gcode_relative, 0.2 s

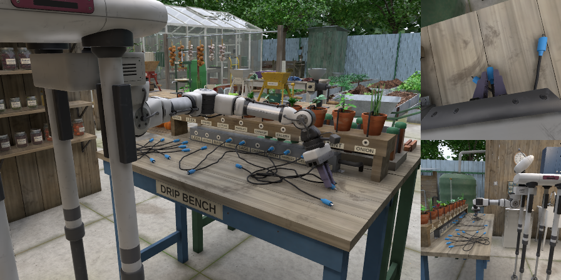R 720 -400 22, 1 -45 -89, -100 0 -1, 13. Base. Camera -272 -782 438, 71 65 -26, 67 -74 -1

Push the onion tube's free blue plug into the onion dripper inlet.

G91 G1 X0.0 Y0.1 Z11.0 A0.0 B0.0 C0.0 S0.5
